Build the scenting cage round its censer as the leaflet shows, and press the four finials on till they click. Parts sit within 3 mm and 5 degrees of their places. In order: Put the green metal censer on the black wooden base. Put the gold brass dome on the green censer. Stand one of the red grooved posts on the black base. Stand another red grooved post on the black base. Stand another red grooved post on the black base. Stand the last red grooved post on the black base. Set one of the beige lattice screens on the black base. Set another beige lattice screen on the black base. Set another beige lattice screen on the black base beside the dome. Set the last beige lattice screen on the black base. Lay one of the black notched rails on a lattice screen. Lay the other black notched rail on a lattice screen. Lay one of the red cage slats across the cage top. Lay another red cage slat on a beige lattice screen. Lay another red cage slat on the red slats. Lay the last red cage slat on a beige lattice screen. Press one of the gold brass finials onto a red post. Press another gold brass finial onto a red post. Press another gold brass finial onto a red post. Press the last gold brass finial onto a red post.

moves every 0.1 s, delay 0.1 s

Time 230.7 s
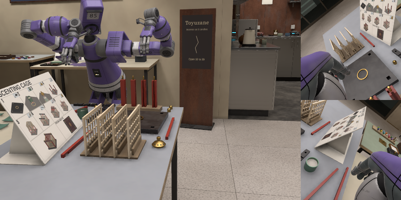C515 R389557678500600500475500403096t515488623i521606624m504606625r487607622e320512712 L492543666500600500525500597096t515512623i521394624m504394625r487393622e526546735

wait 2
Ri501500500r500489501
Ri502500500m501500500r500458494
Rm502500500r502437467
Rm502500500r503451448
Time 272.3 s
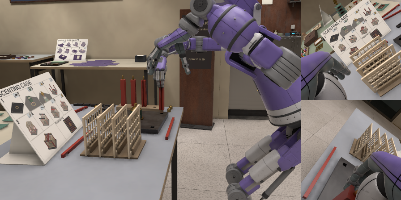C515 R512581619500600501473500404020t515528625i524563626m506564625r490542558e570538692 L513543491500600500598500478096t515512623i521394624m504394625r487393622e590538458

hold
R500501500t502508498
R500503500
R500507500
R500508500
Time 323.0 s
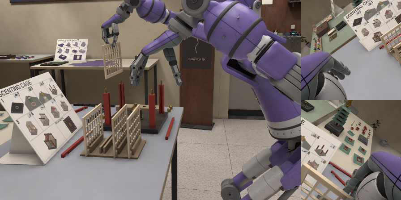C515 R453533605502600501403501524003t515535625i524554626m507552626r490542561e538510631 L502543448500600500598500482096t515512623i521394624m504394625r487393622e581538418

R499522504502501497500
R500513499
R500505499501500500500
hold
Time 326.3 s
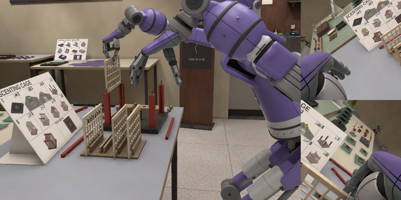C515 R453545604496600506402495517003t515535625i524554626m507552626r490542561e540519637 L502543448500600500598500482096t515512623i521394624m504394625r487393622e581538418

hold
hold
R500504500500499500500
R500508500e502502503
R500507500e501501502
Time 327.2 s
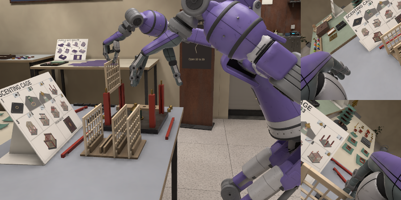C515 R453548604496600506402495517003t515535625i524554626m507552626r490542561e540519638 L502544448500600500598500482096t515512623i521394624m504394625r487393622e581538418

R501504505497500501500
R501509506496501501500
R501514505497501501500
R501522503
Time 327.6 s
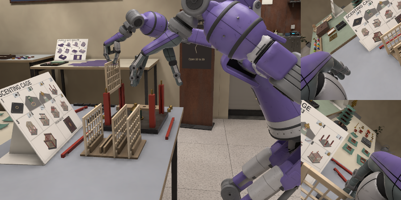C515 R453551606495600501402494518003t515535625i524554626m507552626r490542561e542522641 L502543448500600500598500482096t515512623i521394624m504394625r487393622e581538418

R500530501
R500535500
R500538500
R500537500e501514503
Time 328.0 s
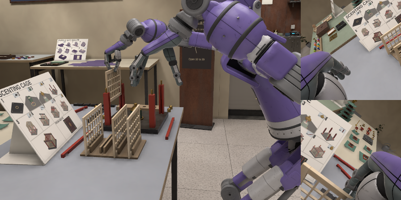C515 R453562606494600501402494518003t515535625i524554626m507552626r490542561e543529643 L502543448500600500598500482096t515512623i521394624m504394625r487393622e581538418

R500536500
R500534500
R500531500
R500524500
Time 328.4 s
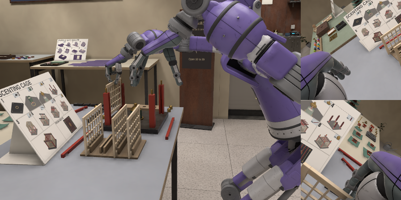C515 R453578606495600501402494518003t515535625i524554626m507552626r490542561e543535643 L502543448500600500598500482096t515512623i521394624m504394625r487393622e581538418

R500515500
R500507500
hold
hold
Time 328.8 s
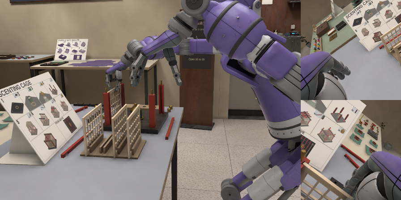C515 R453583606494600501402494518003t515535624i524554626m507552626r490542561e543537643 L502543448500600500598500482096t515512623i521394624m504394625r487393622e581538418

Rt500504499i500499499
Rt500501500i500499500m500499500
Rt500499500i500501500m500501500
Rt500499500i500501500m500501500
R500500500t500498500i500502500m500502500
Rt500498500i500503500m500503500
Rt500495500i500507500m500507500r500500501
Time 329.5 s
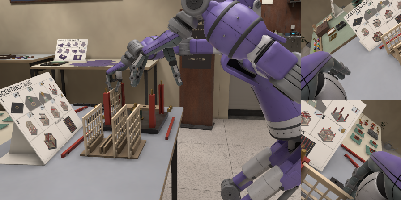C515 R453583606495600501402494518008t515533625i524556626m507555626r490542561e543537643 L502543448500600500598500482096t515512623i521394624m504394625r487393622e581538418

Rt500492500i500511500m500512499r500499503
Rt500494500i500508500r500499504
Rt500498500
Rr500500502
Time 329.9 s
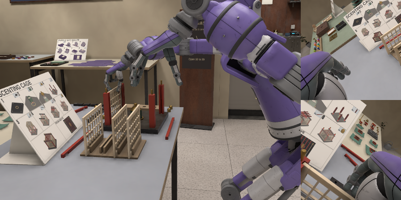C515 R453582606495600501402494518025t515526625i524566626m507566625r490541564e543537643 L502543448500600500598500482096t515512623i521394624m504394625r487393622e581538418

hold
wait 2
R500498500
R500489500
R500478499499500499500
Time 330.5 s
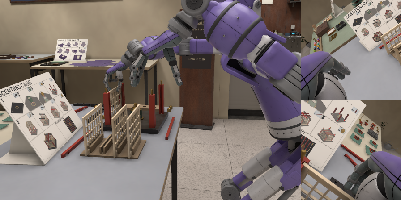C515 R453581606495600501402494518025t515527625i524566626m507567625r490541565e543536643 L502543448500600500598500482096t515512623i521394624m504394625r487393622e581538418

R501465495499500498500e495480495
R502457489500500497500e493476491
R504454477500500497500e491474486
R506460465500499497500
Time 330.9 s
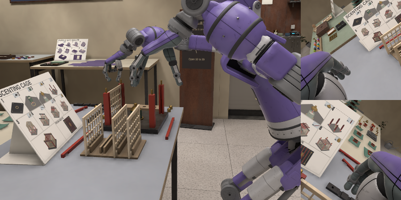C515 R455563599498600500402498518025t515527625i524566626m507567625r490541565e541528640 L502543448500600500598500482096t515512623i521394624m504394625r487393622e581538418

R509472455500500498500
R510485449
R511492445
R511497443e485493469
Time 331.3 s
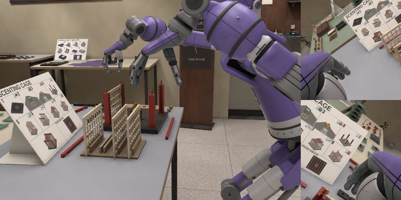C515 R458557581499600500402499518025t515527625i524566626m507567625r490541565e534523630 L502543448500600500598500482096t515512623i521394624m504394625r487393622e581538418

R512500443e485492466
R512500443e486494464
R512500443e487494461
R511501443e489495459
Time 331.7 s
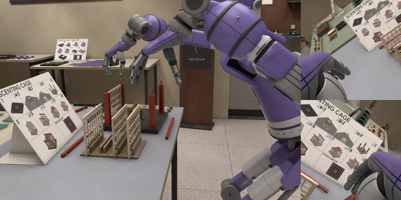C515 R462557558500600500402500518025t515527625i524566626m507567625r490541565e528520616 L502543448500600500598500482096t515512623i521394624m504394625r487393622e581538418

R512501442e490494454
R512503442
R511511445
R509522452
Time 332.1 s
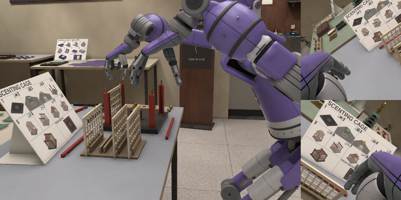C515 R466558534500600500402500518025t515527625i524566626m507567625r490541565e525519597 L502543448500600500598500482096t515512623i521394624m504394625r487393622e581538418

R507536464
R505543477e498519483
R503540489e498518492
R501529496
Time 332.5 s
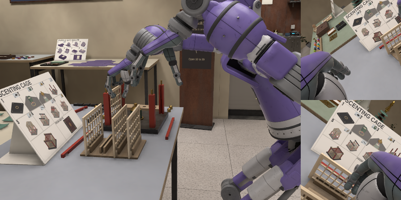C515 R468575523500600500402500518025t515527625i524566626m507567625r490541565e523526588 L502544448500600500598500482096t515512623i521394624m504394625r487393622e581538418

R500516500
R500505500
hold
hold
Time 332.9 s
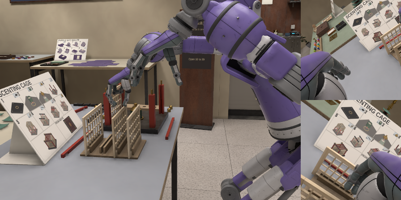C515 R468578523500600500402500518025t515527625i524566626m507567625r490541565e523529588 L502543448500600500598500482096t515512623i521394624m504394625r487393622e581538418

R500508501
R500516501
R500520501
R500518501t500504500i500497500m500497500
R500513501t500507500i500494500m500495500
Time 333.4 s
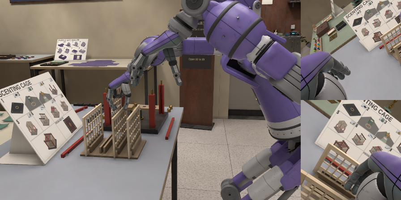C515 R468585523500600500402500518023t515528625i524565626m507566625r490541565e523533589 L502543448500600500598500482096t515512623i521394624m504394625r487393622e581538418

R500506500m500495500
Rt500506500i500494500m500495500
Rt500505500i500494500m500495500
R500500500t500506500i500494500m500495500
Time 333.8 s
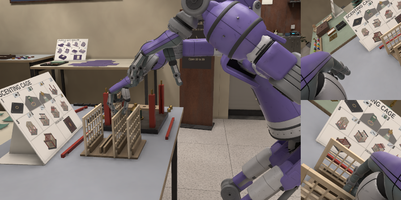C515 R468586523500600500402500518008t515536625i524558626m507559625r490541565e523534589 L502543448500600500598500482096t515512623i521394624m504394625r487393622e581538418

Rt500506500i500494500m500494500
Rt500501500i500498500m500494500
Ri499499499m500497500
Rt500509497i499495498m499498498
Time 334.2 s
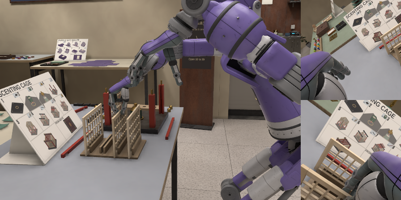C515 R468586523499600500402499518003t515536626i524555626m507555626r490541565e523534589 L502543448500600500598500482096t515512623i521394624m504394625r487393622e581538418

Rt500511497r500500498
Rt500509498r500500497
hold
R500499500r500500497
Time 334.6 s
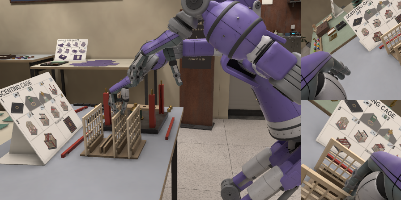C515 R468586523500600500402499518002t515538625i525555626m506555625r490541563e523534589 L502543448500600500598500482096t515512623i521394624m504394625r487393622e581538418

R500491500
R500480500
R500466500e501479500
R500456500
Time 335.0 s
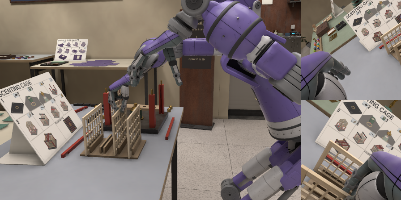C515 R468579523500600500402500518002t515538625i525555626m506556625r490541561e523530589 L502543448500600500598500482096t515512623i521394624m504394625r487393622e581538418

R500450500
R500450500
R500449500e506467495
R500451500e509462495
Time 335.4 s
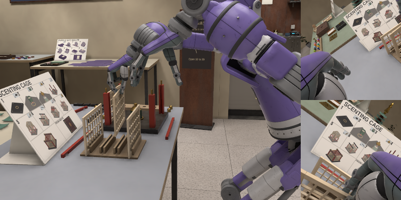C515 R468561523499600500402499518002t515538625i525554626m506556625r490541561e525519588 L502544448500600500598500482096t515512623i521394624m504394625r487393622e581538418

R502449503e509464495
R504451506e511465499
R507453514500501499500e512468508
R510457522e511473518
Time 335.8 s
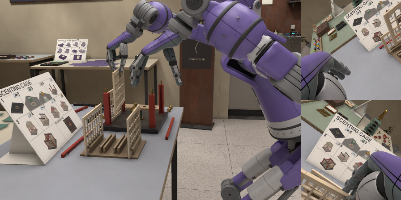C515 R469541525500600500402500518002t515538625i525554626m506556625r490541561e529504588 L502543448500600500598500482096t515512623i521394624m504394625r487393622e581538418

R515465532500501500500e508481530
R519474540e508486541
R522485546500501500500e509492549
R524492550e511496552
